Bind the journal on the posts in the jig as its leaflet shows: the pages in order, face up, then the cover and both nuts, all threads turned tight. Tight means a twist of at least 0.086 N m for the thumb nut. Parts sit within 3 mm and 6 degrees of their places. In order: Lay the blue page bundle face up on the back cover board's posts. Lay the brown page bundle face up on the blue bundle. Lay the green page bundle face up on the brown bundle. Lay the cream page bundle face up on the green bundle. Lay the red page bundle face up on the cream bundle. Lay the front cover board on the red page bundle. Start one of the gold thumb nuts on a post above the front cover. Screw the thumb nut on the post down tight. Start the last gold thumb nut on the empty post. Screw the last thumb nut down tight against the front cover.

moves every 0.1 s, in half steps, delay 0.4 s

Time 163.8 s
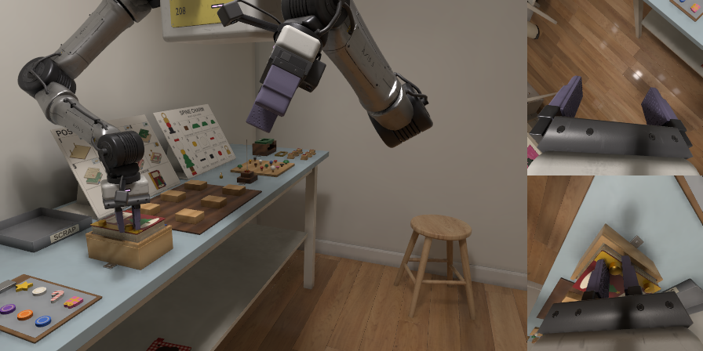C516 R423591462500600500414500449023e363511507 L499520385459583462485534593094e567527450

hold
R500500500500502500477
hold
R500500500500500500500
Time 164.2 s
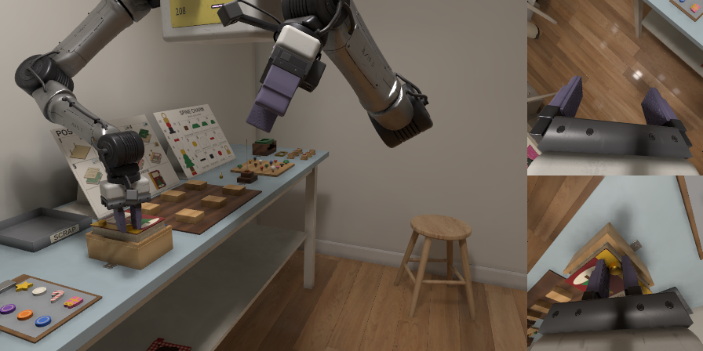C516 R423591462500600500420500440023e363510506 L499520385459583462485534593094e567527450

hold
hold
hold
R500500500500524500500
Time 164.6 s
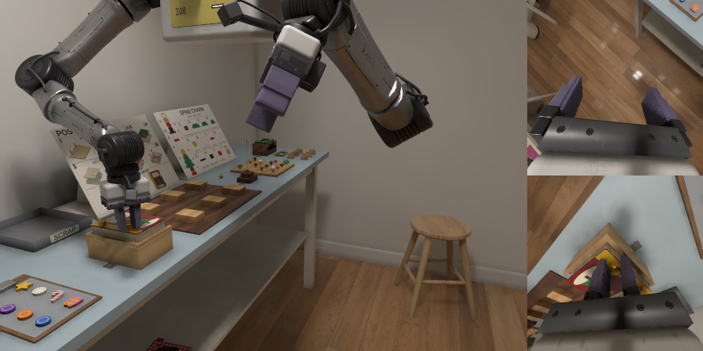C516 R423591462500600500419500441017e363511506 L499520385459583462485534593094e567527450

R500500500500568500500
R500500500500598500500
R500500500500608500500
R500500500499608502500
R500500500499610502500
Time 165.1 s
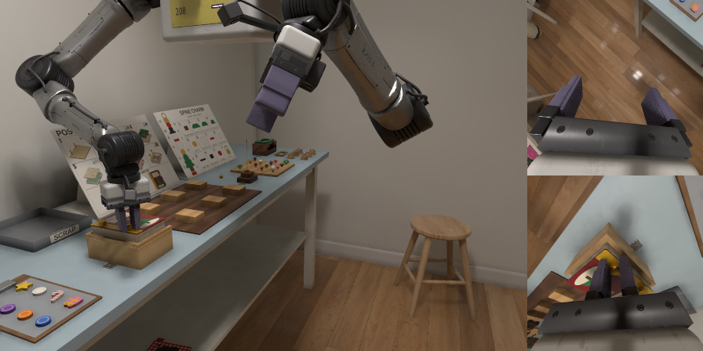C516 R423591462500600500412500453017e364513509 L499520385459583462485534593094e567527450

R500500500500608500500
R500500500500608500500
R500500500500608500500e541538545
R501500498500610500500
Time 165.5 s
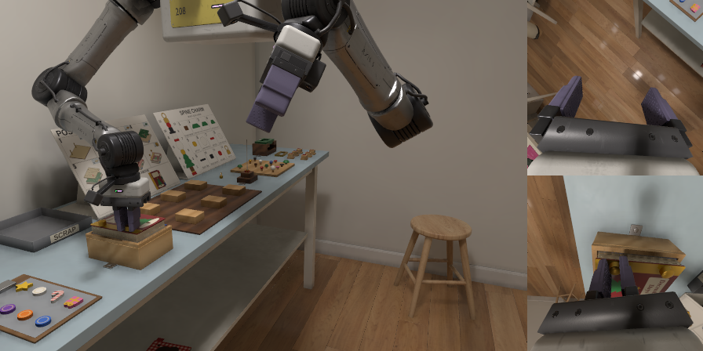C516 R422591462500600500405500532017e369521519 L499520385459583462485534593094e567527450

R503500499499608502500
R503500499499608502500
R501502498500608500500
R501502498500608500500
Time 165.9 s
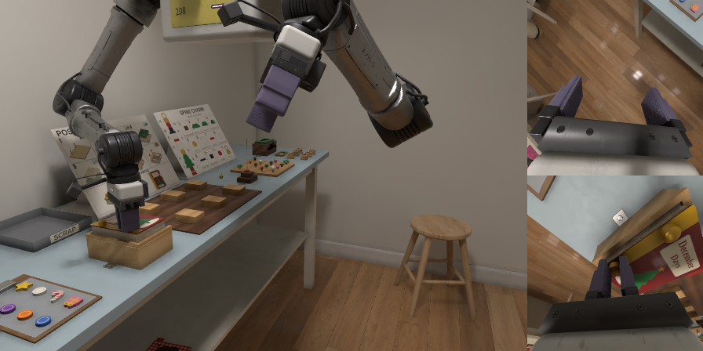C516 R422591462500600500459500591017e378529528 L499520385459583462485534593094e567527450

R501500498500608500500
R501500498500610500500
R501502498500610500500
R501502498500608500500
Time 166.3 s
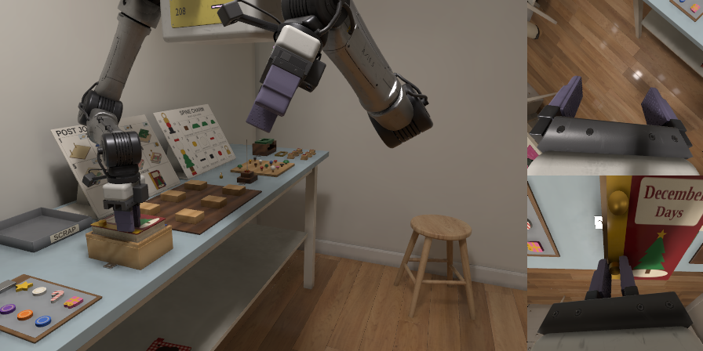C516 R422591462500600500529500596017e386533534 L499520385459583462485534593094e567527449

R501500498500608500500
R501502498499608502500
R501502498499608502500
R501500498500608500500
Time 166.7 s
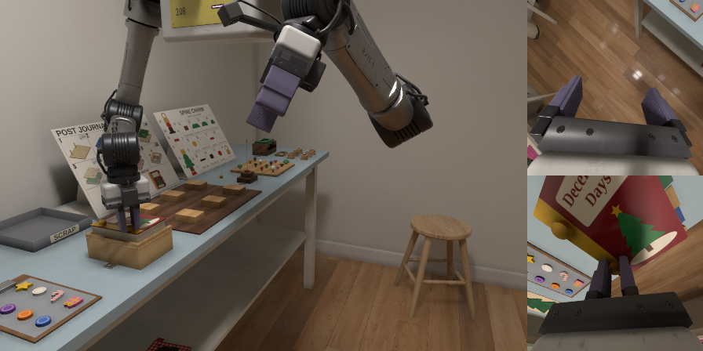C516 R422591462500600500594500533017e404540541 L499520385459583462485534593094e567527450

R501500498500608500500
R499502497500608500500
R499502497499608502500
R501500498499608502500
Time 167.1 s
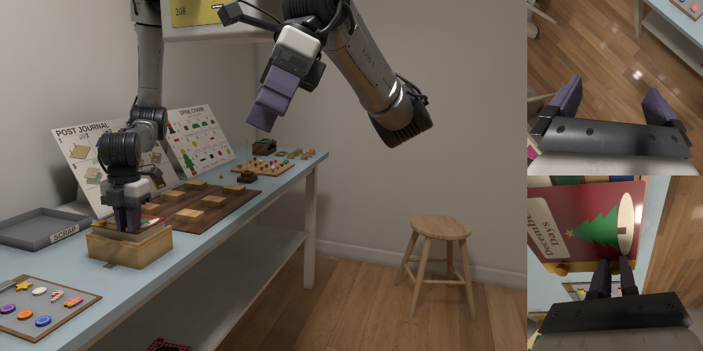C516 R423591462500600500593500463017e418542543 L499520385459583462485534593094e567527450

R501502498500584500510
R501502498500538500506
R501502498500508500500
hold
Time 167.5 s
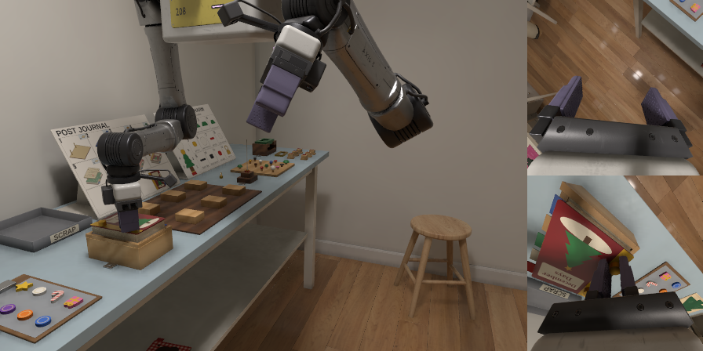C516 R422591462500600500536500407017e438541542 L499520385459583462485534593094e567527450

hold
hold
R499498497
hold
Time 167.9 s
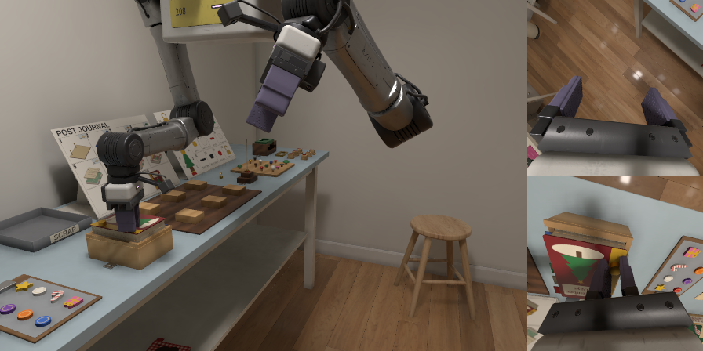C516 R422591462500600501498501400017e448540539 L499520385459583462485534593094e567527450

hold
hold
hold
R500500500500454500500
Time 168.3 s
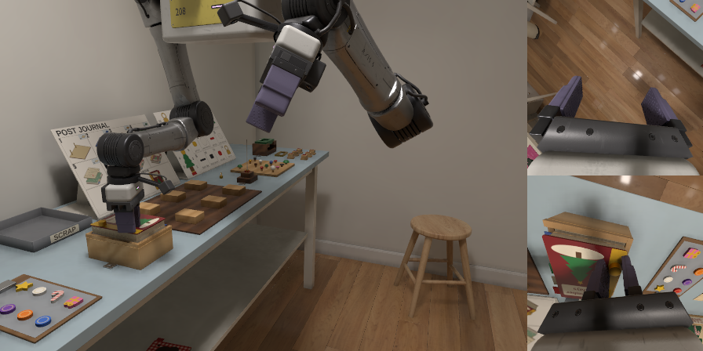C516 R422591462500600501499501400023e448540539 L499520385459583462485534593094e567527450

R500500500500408500500
R497500501500392500500e405512521
R500500500500390500500
R500500500500390500500
R500500500501392498500
R500500500501392498500
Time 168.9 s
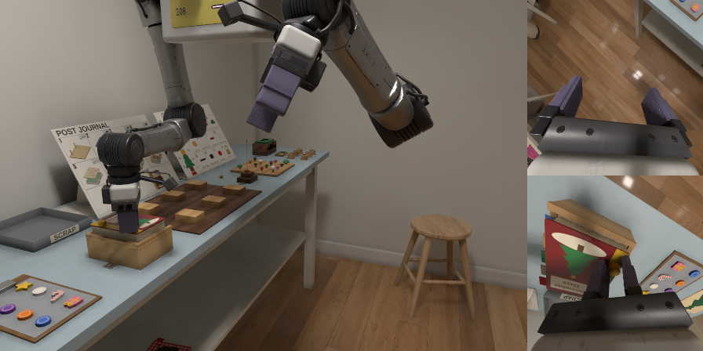C516 R423591462500600500532500405023e440541541 L499520385459583462485534593094e567527450

R498500499499390497500
R500500500499392497500
R499500502500392500500
R500500500500392500500
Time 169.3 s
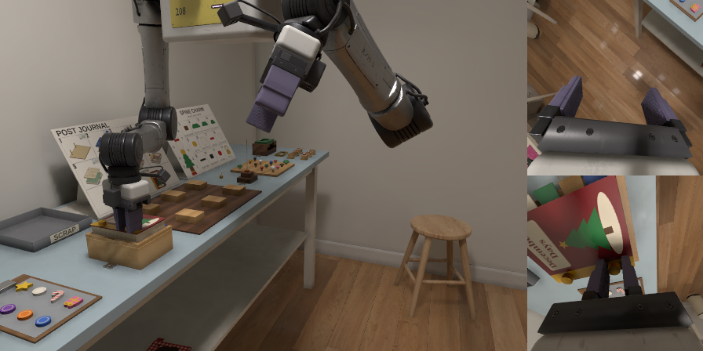C516 R423591462499600500591501459023e420542543 L499520385459583462485534593094e567527450

R498500499500392500500
R498500499501392498500
R500500500501392498500
R500500500500392500500
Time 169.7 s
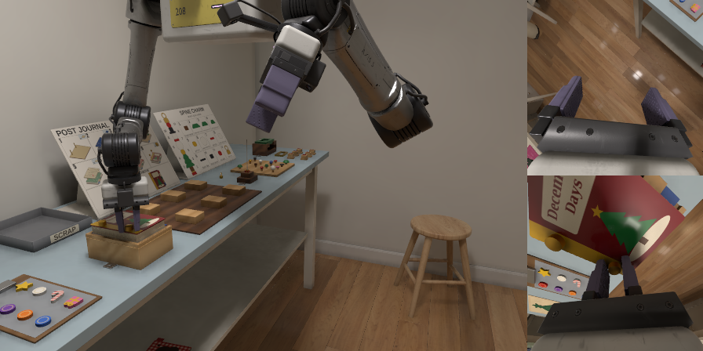C516 R423591462500600500592500539023e402539540 L499520385459583462485534593094e567527450

R500498500500392500500
R500498500501392498500
R500500500501392498500
R500500500500392500500
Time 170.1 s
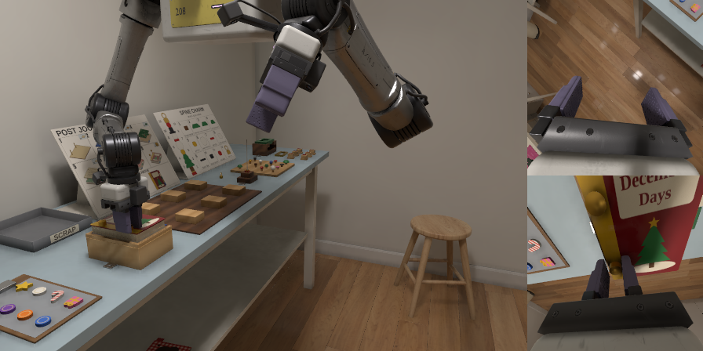C516 R423591462500600500524500597023e384532532 L499520385459583462485534593094e567527450

R498500499500392500500
R498500499501392498500
R500500500501392498500
R502498501500392500500
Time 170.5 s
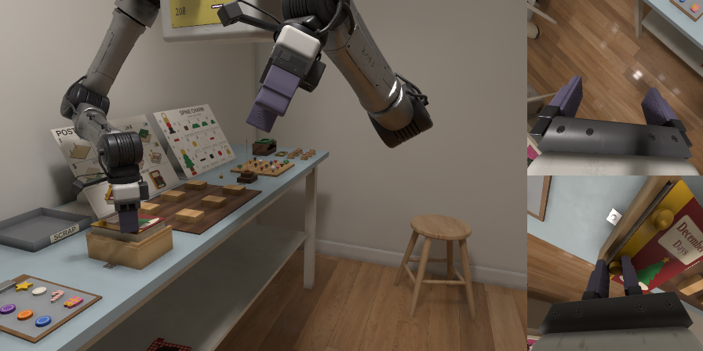C516 R423591462500600500445500583023e374525524 L499520385459583462485534593094e567527450

R500498500500392500500
R498500499501392498500
R500500500501398498500
R501500498500438500500
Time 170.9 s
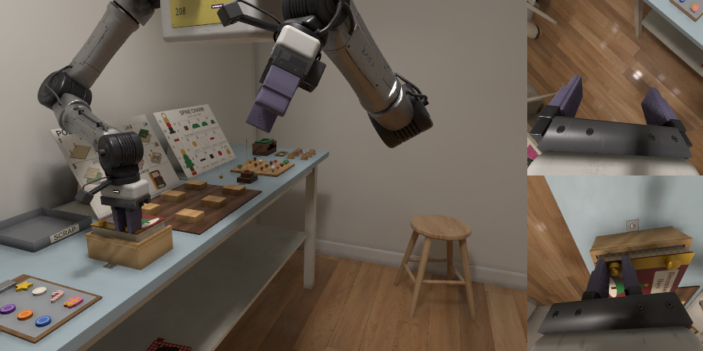C516 R423591462500600500401500516023e367517514 L499520385459583462485534593094e567527450

R500500500500478500500
hold
hold
R501498498500502500477
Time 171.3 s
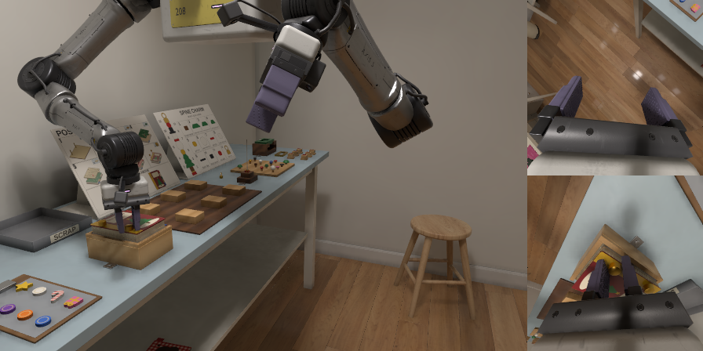C516 R422591462500600500414500449023e363511507 L499520385459583462485534593094e567527450

hold
R500498500
R500498500500508500500
R500500500500546500500
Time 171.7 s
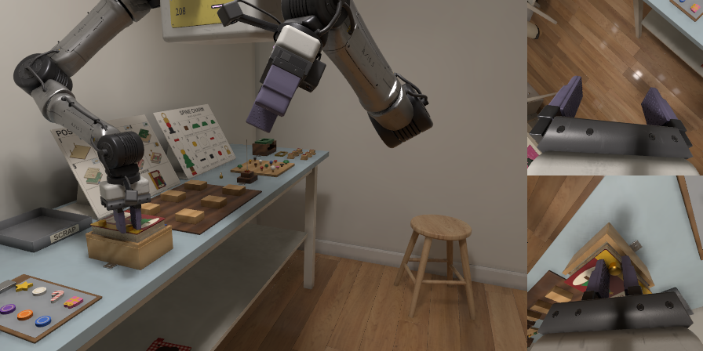C516 R422591462500600500420500441023e363510505 L499520385459583462485534593094e567527450

R500500500500586500500e516534544
R500500500500606500500
R500500500500608500500
R500500500500608500500
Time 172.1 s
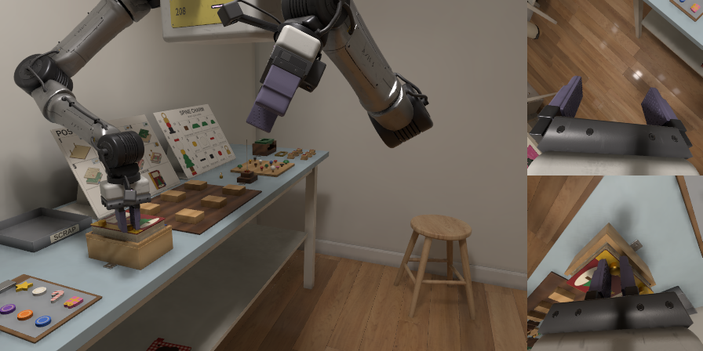C516 R423591462500600500416500446017e363510506 L499520385459583462485534593094e567527450

R500500500499608502500
R502500501499610502500
R502500501500610500500
R500500500500608500500
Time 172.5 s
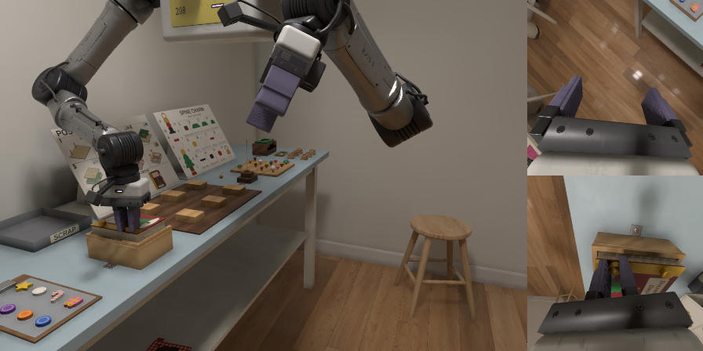C516 R422591462500600500402500521017e367518515 L499520385459583462485534593094e567526450

R501500498500608500500
R501500498500608500500
R503500499500608500500
R501500498500608500500e559532537
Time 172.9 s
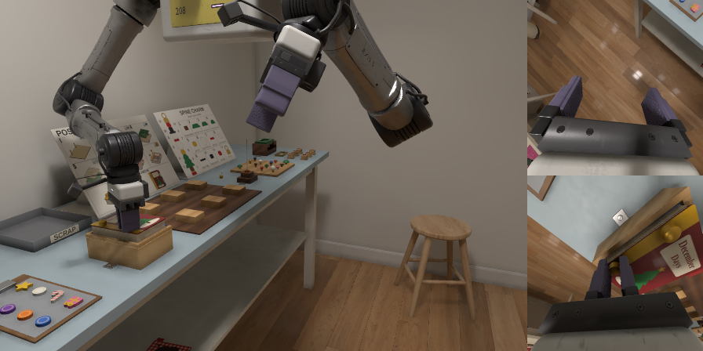C516 R422591462500600500459500591017e376527527 L499520385459583462485534593094e567526450

R501500498500610500500
R501500498500610500500
R501500498500608500500
R501500498500608500500
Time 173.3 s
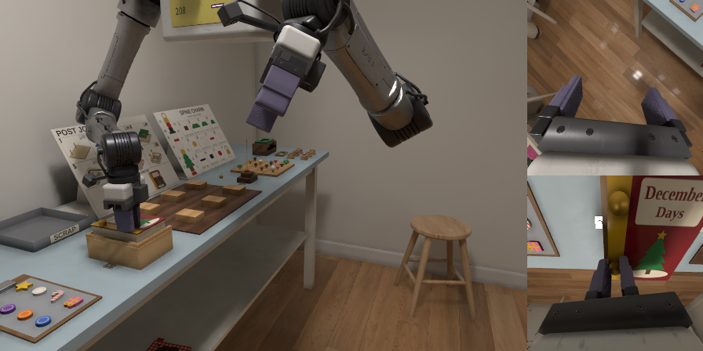C516 R422591462500600500539500592017e387534535 L499520385459583462485534593094e567526450

R501500498500608500500
R501500498500608500500
R499500497500608500500
R499500497500610500500
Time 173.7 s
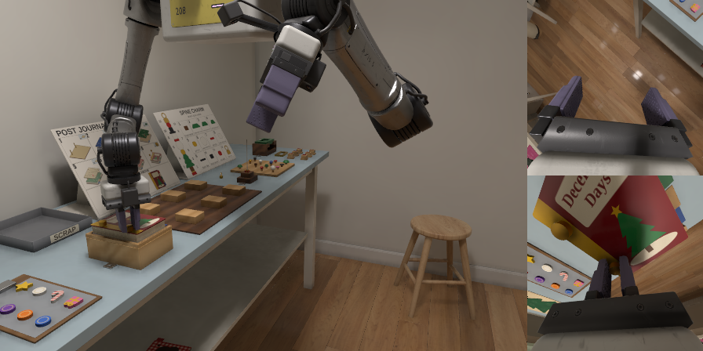C516 R423591462500600500590500543017e398538539 L499520385459583462485534593094e567526450

R499500497500610500500
R501500498500610500500
R503500499499610502500
R503500499499610502500
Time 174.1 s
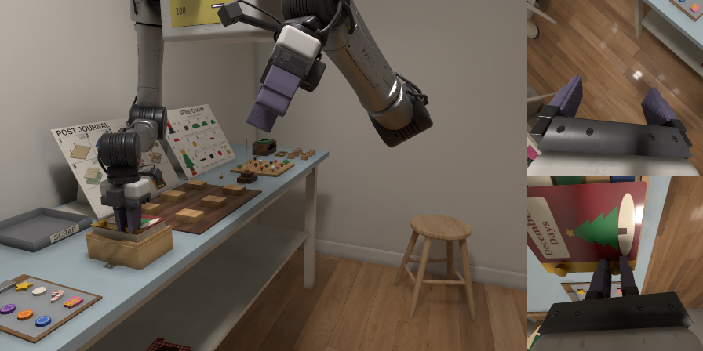C516 R423591462500600500589500454018e420542543 L499520385459583462485534593094e567526450

R501500498500600500500
R501500498500564500500
R501500498
hold
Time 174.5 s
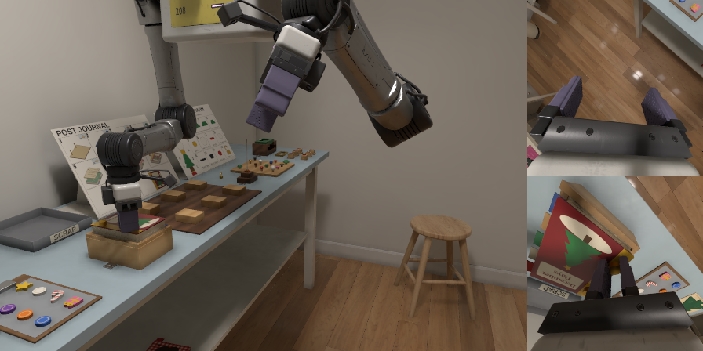C516 R422591462500600500527500404018e440541541 L499520385459583462485534593094e567526450

hold
hold
hold
R502500497
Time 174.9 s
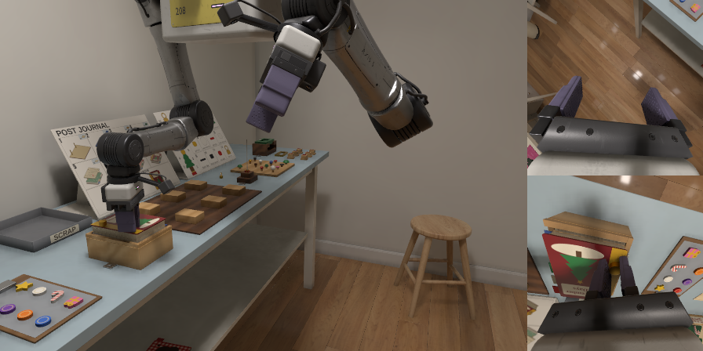C516 R422591462500600501498501400017e447539539 L499520385459583462485534593094e567526450

hold
hold
R502500497498500499512
hold
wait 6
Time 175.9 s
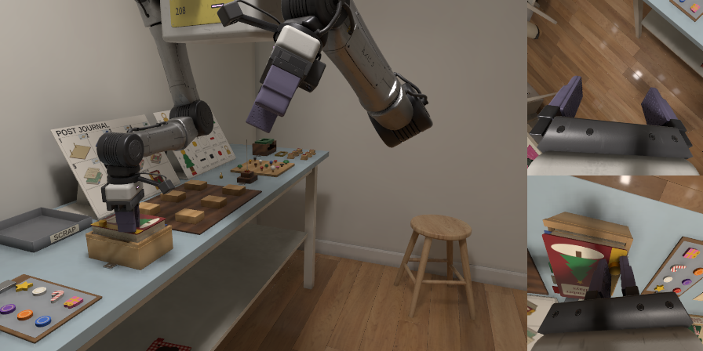C516 R423591462500600500499500400022e447539539 L499520385459583462485534593094e567526450

hold
hold
R499500502
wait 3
R502476501e495502504
R502452504500494500540
R504442505502482501540
